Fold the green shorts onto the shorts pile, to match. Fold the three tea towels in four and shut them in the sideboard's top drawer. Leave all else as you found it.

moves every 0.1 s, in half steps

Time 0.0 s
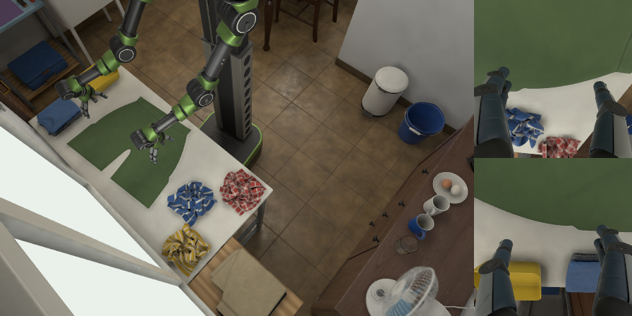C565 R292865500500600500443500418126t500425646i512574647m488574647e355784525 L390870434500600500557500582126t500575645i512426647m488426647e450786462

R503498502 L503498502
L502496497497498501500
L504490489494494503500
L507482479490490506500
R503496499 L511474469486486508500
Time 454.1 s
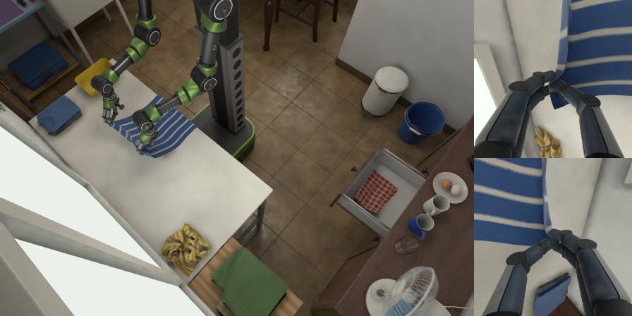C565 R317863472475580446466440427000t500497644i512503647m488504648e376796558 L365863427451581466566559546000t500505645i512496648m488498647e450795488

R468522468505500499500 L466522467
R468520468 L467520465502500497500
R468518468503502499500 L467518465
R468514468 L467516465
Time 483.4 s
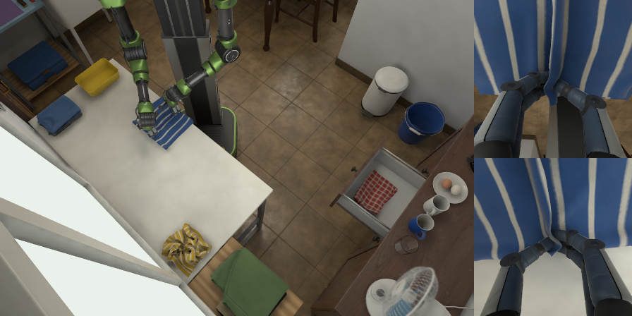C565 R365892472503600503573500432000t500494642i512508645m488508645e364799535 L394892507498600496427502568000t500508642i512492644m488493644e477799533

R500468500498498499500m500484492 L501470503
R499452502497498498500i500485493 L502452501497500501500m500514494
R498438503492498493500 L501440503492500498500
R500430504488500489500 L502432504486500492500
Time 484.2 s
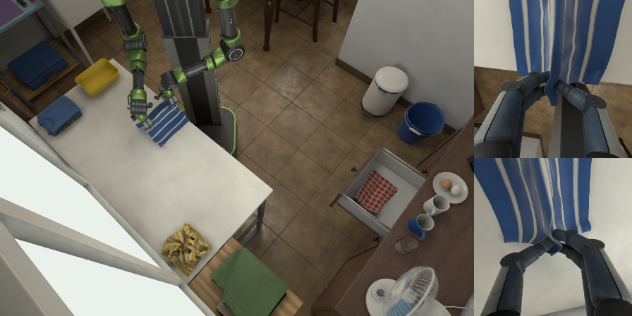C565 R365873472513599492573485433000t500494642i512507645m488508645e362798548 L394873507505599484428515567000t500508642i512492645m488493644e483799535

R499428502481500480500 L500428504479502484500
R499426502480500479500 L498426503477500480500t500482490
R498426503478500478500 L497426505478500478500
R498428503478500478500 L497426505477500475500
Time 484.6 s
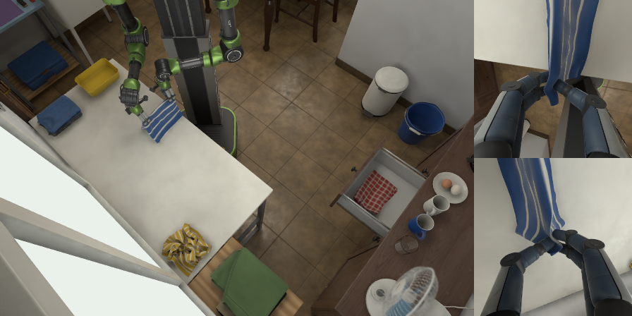C565 R365860472525595482570469435000t500494642i512508645m488508645e364796556 L394861507515595472430530565000t500508642i512492645m488493644e481799534

R498436503476500477500m500483492 L498436503477500475500
R497446501478502478500 L499446502479500476500
R502462501481506480500 L508462498481504480500t500482490
R506476497486510485500t500517491 L517476491487510486500
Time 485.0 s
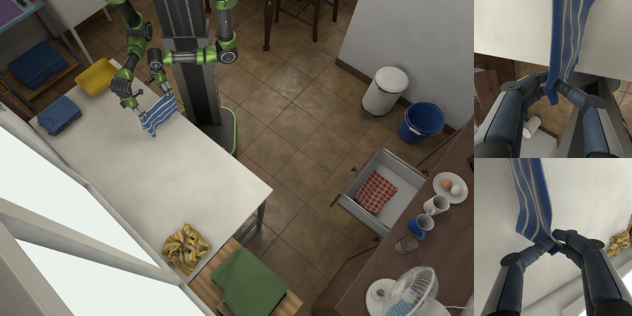C565 R365851472536588470564453439000t500494641i512508645m488508645e368794563 L394851507527588460436547561000t500508642i512492645m488493644e475799532

R516488493490514490500 L535486476490514490500
R524492486493516492500 L550492462493516492500
R530494485495518493500 L563494451495518493500
R532494484495518493500 L569494445495520493500
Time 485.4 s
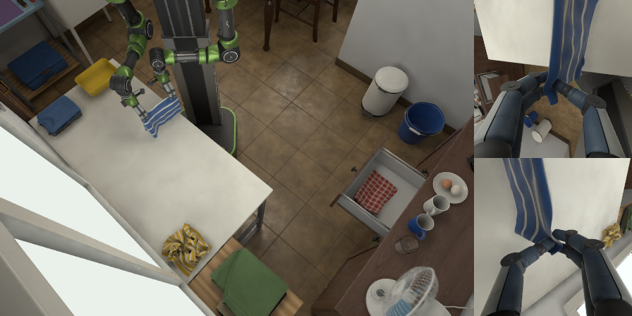C565 R368849470539584463556446437000t500494641i512508645m488508645e368794565 L401849501528584454444553564000t500507642i512492645m488493644e479799533

R532494484494522494500 L566494446494522494500
R531494486494524494500 L559492449493524496500
R530494487493526496500 L555492453491526495500
R529492489493526496500 L555494453491528495500
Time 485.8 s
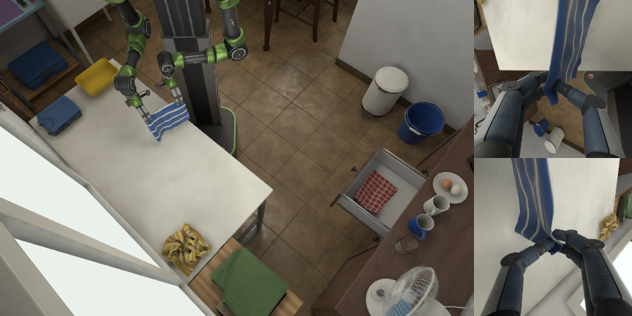C565 R373848467536582455545443432000t500494641i512508645m488508645e365793566 L411848492524582448455557569000t500507642i512492645m488493644e488798537

R531492490493528496500 L555494453491528495500
R531492490493528496500 L553494452493528496500
R533494491493528496500 L554494450493528496500
R534494489493528496500 L552492449491528495500
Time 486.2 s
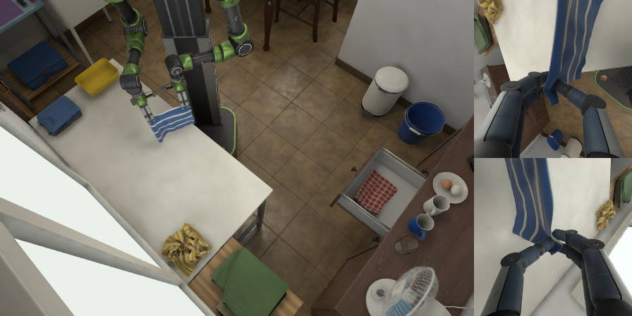C565 R378847465529579446533439428000t500494641i512508645m488508645e361793568 L420847483516579441468560573000t500507642i512492645m488493644e494796542

R535494490493528496500 L552492449490528497500
R537492491490528497500 L550492448490528497500
R537492491490528497500 L550492448492528498500
R539492492492528498500 L549494447490528497500
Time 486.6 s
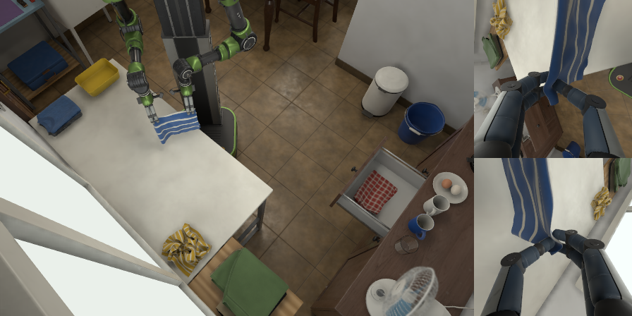C565 R384846463521576438519435426000t500494641i512508645m488508645e355792568 L428846474507576436481564574000t500507642i512492645m488493644e497795549

R540492491492528498500 L549492447490528497500
R540492491492528498500 L549494447489528498500
R539494492491526499500 L545492450491526499500
R536494493493524500500 L540494454492524498500
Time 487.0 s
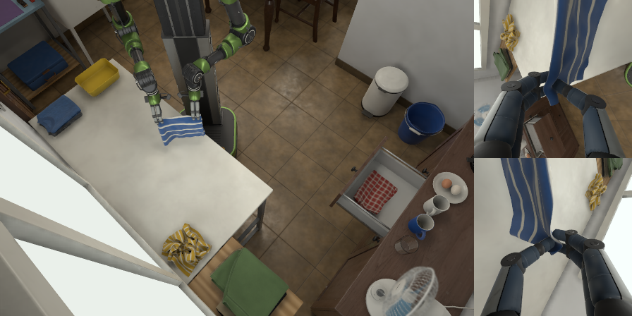C565 R391844461511573432507432427000t500494641i512508645m488508645e350793564 L436845465497573432493568573000t500507642i512492645m488493644e495793556

R531496495494520499500 L534494462494520499500
R524496495497514498500 L526496471494516499500
R513498498497508498500 L514496483
L507498492
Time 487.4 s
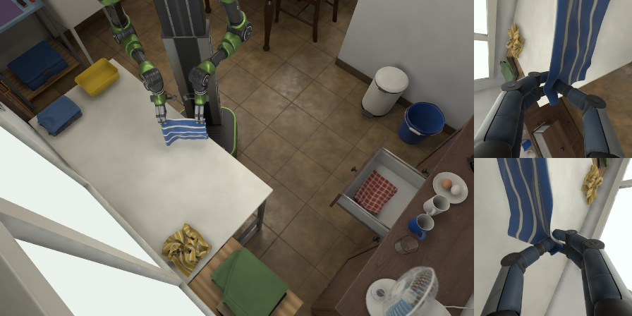C565 R395844460505571430500430429000t500495641i512508645m488508645e348794560 L441844460490571430501570571000t500507642i512492645m488493644e491793560

R502498501
hold
hold
hold
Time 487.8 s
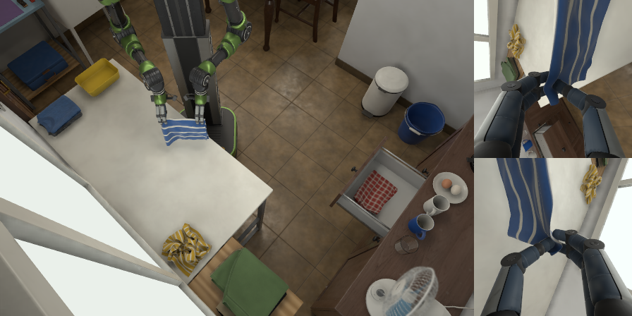C565 R395843460504570429499429429000t500495641i512508645m488508645e347794560 L441844459490570430501571571000t500507642i512492645m488493644e491793560

hold
hold
R499500502
hold
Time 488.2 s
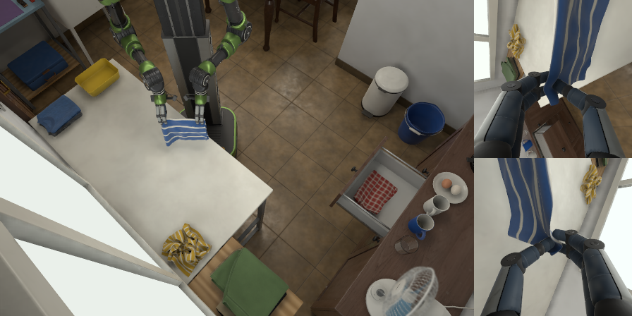C565 R395843460505570429499429429000t500495641i512508645m488508645e347794560 L441844459490570430501571571000t500507642i512492645m488493644e491793560

hold
hold
hold
B502504504
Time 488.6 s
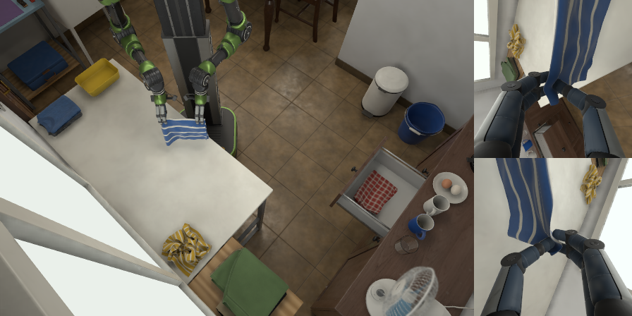C565 R395843460505570429499429429000t500495641i512508645m488508645e347794560 L441844459490570430501571571000t500507642i512492645m488493644e491793559

B506511513
B510520523
B514529532
B518538540
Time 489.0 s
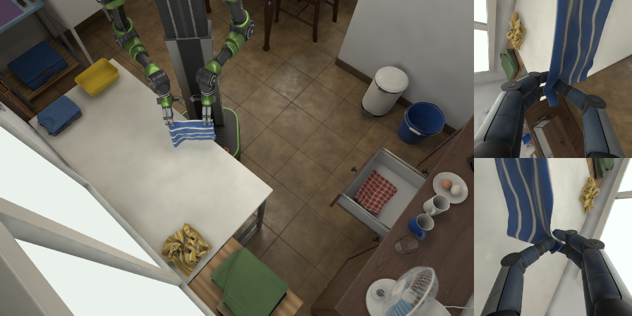C565 R407843455509570429503429430000t500495641i512508645m488508645e355794552 L453844458495570429497571570000t500507642i512492645m488493644e498793560

B522545548
B524550554
B526555560
B527559564
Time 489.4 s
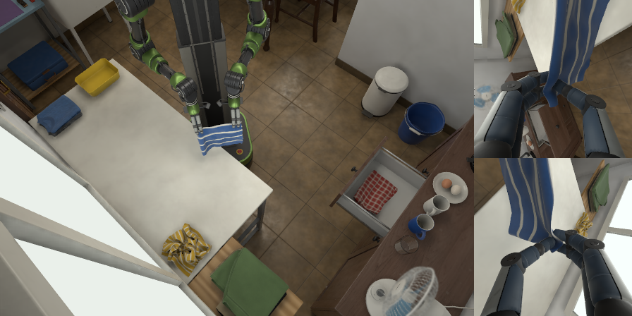C565 R446844444520570432515429431000t500495641i512508645m488508645e377794532 L490844454506571429486571569000t500507642i512492645m488493644e518793563

B527562567
B527563568
B528562568
B528561566
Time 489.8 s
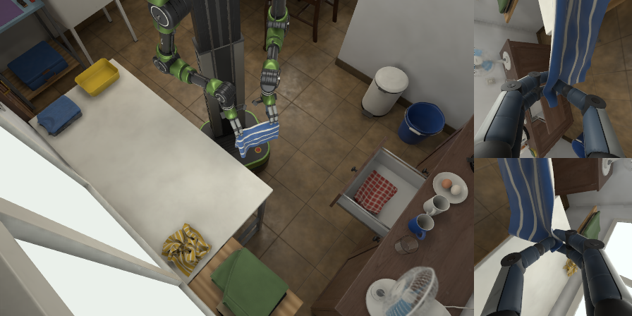C565 R495844440533571437528429435000t500495641i512508645m488508645e410794512 L536844459520571432472571565000t500507642i512492645m488493644e541793571

B527558563
B525554559
B522548553
R494498503500500500500 B519542546
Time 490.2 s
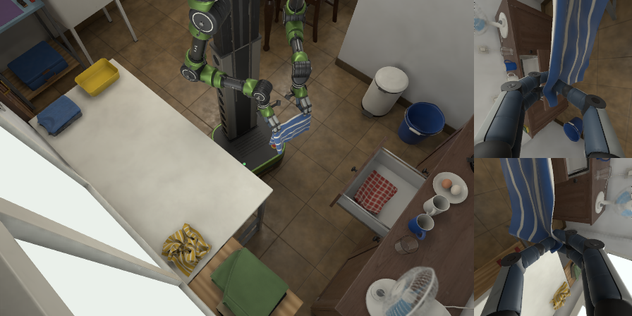C565 R538844445544571444540429441000t500495641i512508645m488508645e441794501 L576844471532571437460571559000t500507642i512492645m488493644e560793582

B516534538
B513526529
B509518520
R493500496 B505509510
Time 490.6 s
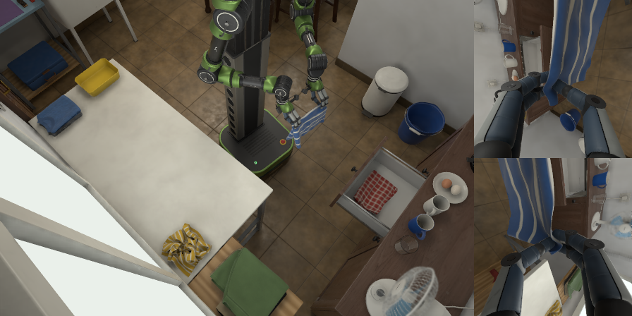C565 R559843452548571449545429445000t500495641i512507645m488508645e457794497 L595844480538570440455571555000t500507642i512492645m488493644e568793589

B504503503
B508501501
B515502502
B523505504
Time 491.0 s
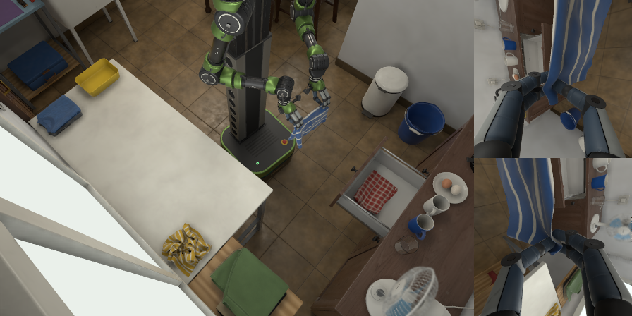C565 R561843450549570449545429446000t500495641i512508645m488508645e461794495 L596843479539570440455571554000t500507642i512492645m488493644e571793588

B530507505
B537509506
B543510507
B548511508
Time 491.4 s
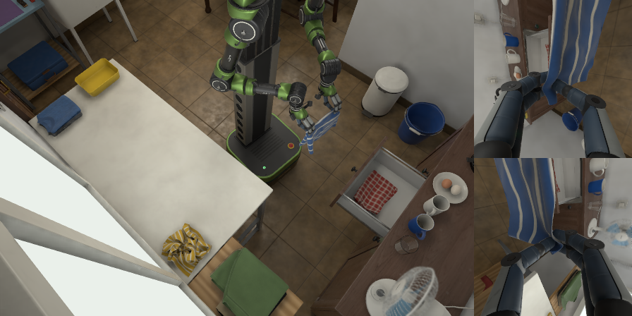C565 R577843441550571450546429447000t500495641i512507645m488508645e475794484 L611844471539570441454571554000t500507642i512492645m488493644e582793579

B553511508
B557512509
B560513510
B563514510
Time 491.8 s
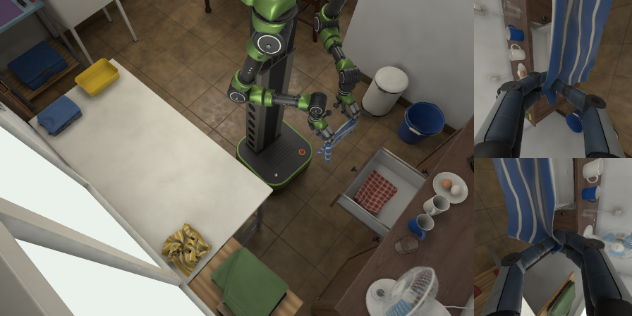C565 R598843427552571451548429448000t500495641i512507645m488508645e495794468 L632844458541570442453571552000t500507642i512492645m488493644e601793565

B565515510
B565515510
B565515510
B564514510
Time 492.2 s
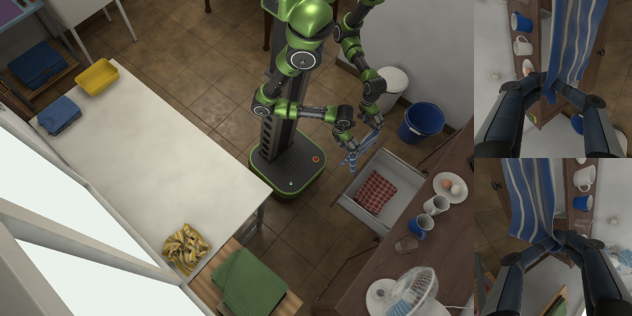C565 R625844412553571453549429449000t500495641i512507645m488508645e521794450 L658844444543571443451571551000t500507642i512492645m488493644e623793550

B562514510
B558513510
B555512509
B550511508
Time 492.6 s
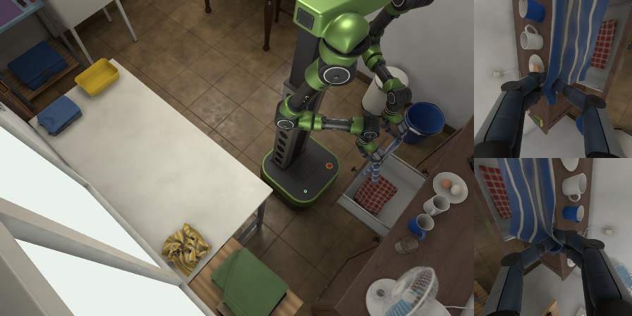C565 R650844399554571455551429451000t500495641i512507645m488508645e544794434 L682844432544571445449571550000t500507642i512492645m488493644e643793537

B545510507
B539509507
B534507506
B527506504
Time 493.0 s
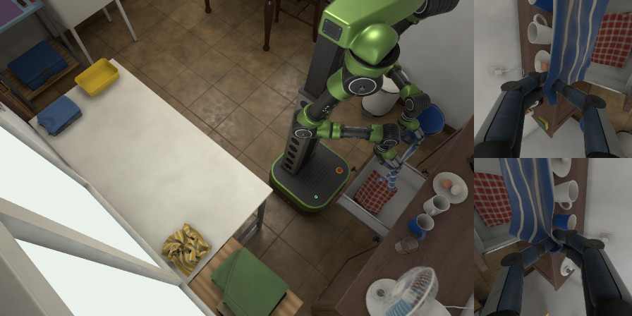C565 R667844391555571456552429452000t500495641i512508645m488508645e560794423 L698844424545571446448571548000t500507642i512492645m488493644e658793529

B519504503
B511503502
hold
hold
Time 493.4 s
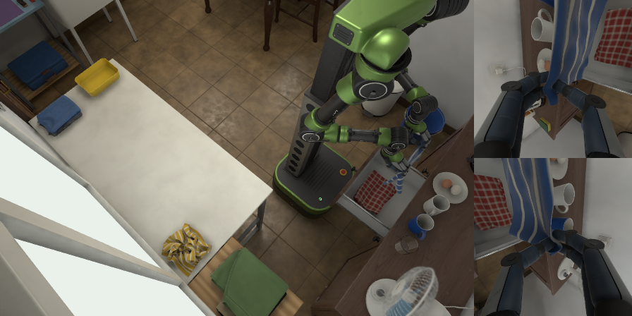C565 R673844388555571456552429452000t500495641i512508645m488508645e565794420 L704844421546571446448571548000t500507642i512492645m488493644e662793526

hold
hold
L503500499
hold
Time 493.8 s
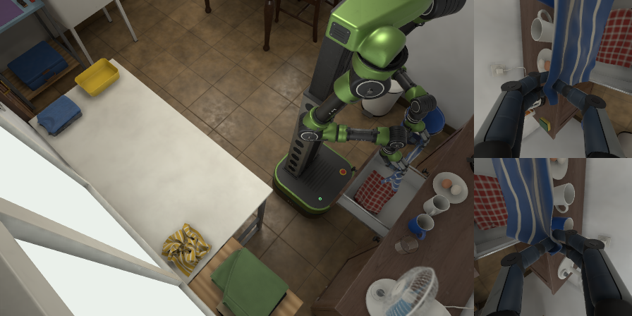C565 R672843388555571456552429452000t500495641i512508645m488508645e566794420 L703844422546570446448571548000t500507642i512492645m488493644e662793526

hold
hold
hold
hold
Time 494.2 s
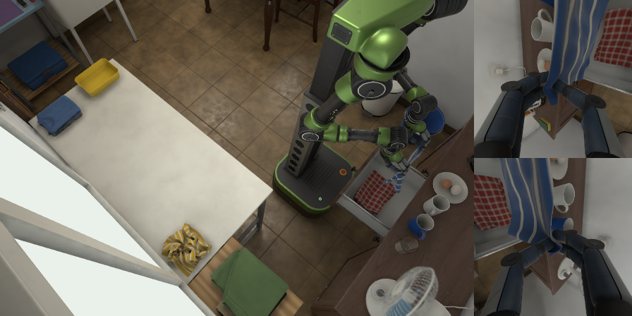C565 R672844388555571456552429452000t500495641i512508645m488508645e566794420 L703844422546570446448571548000t500507642i512492645m488493644e662793526

hold
hold
R500500500 L500500500
hold
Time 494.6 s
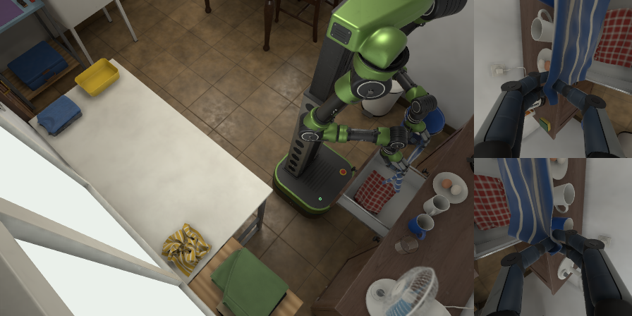C565 R672844388555571456552429452000t500495641i512508645m488508645e566794420 L703844422546570446448571548000t500507642i512492645m488493644e662793526

hold
hold
hold
hold
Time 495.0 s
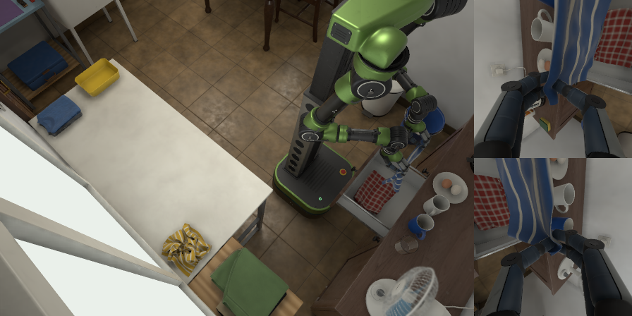C565 R672844388555571456552429452000t500495641i512507645m488508645e566794420 L703844422546570446448571548000t500507642i512492645m488493644e662793526

hold
hold
hold
hold
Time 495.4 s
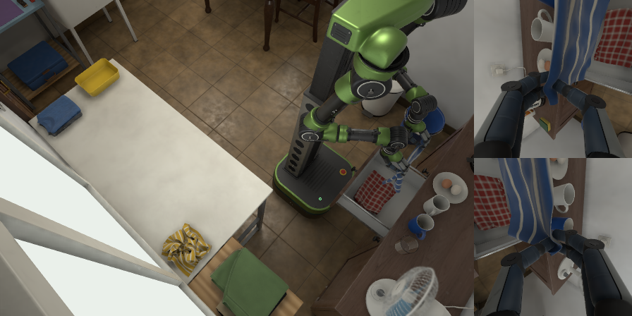C565 R672844388555571456552429452000t500495641i512507645m488508645e566794420 L703844422546570446448571548000t500507642i512492645m488493644e662793526

hold
hold
hold
hold
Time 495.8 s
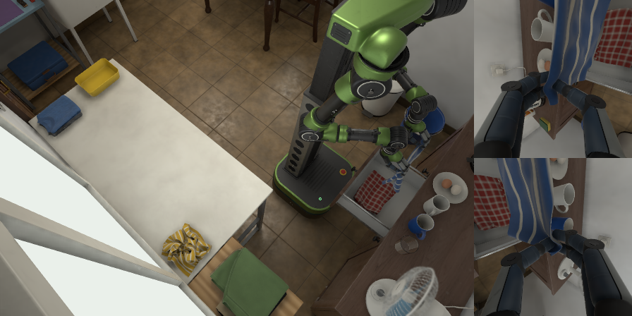C565 R672844388555571456552429452000t500495641i512507645m488508645e566794420 L703844422546570446448571548000t500507642i512492645m488493644e662793526

hold
hold
hold
hold
hold
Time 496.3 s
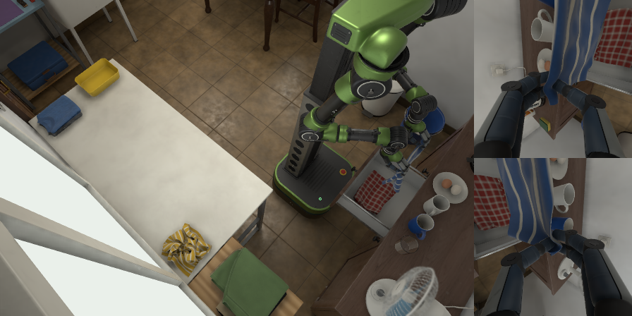C565 R672844388555571456552429452000t500495641i512507645m488508645e566794420 L703844422546570446448571548000t500507642i512492645m488493644e662793526

hold
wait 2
R499504502 L499504502
R499512502e500514500 L499512502e500514500
R498526499e500528500 L499526502e500528500
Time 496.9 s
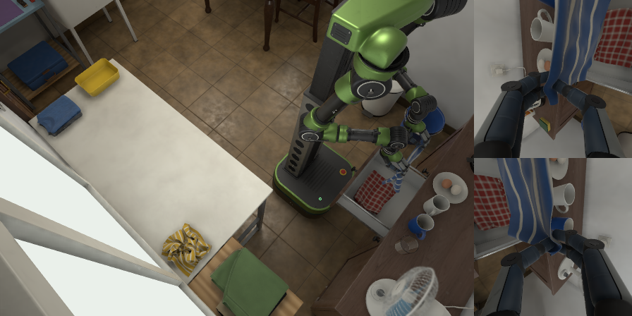C565 R672844388555571456552429452000t500495641i512507645m488508645e566794420 L703845422546570446448571548000t500507642i512492645m488493644e662794526

R498542499e500544500 L500542500e500544500
R498556499e500550500 L500556500e500550500
R500564500e500552500 L500564500e500554500
R499562502e500554500 L499562502e500554500
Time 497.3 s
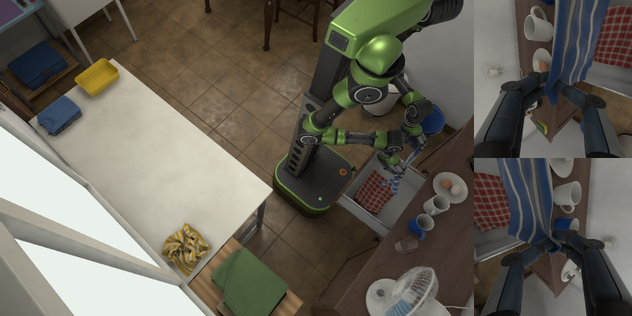C565 R672853388555571456552429452000t500495641i512507645m488508645e566802420 L703853422546570446448571548000t500507642i512492645m488493644e662801526

R499558502e500554500 L499556502e500554500
R497554501e500554500 L499554502e500554500
R498554499e500554500 L500552500e500554500
R498554499e500554500 L500554500e500554500
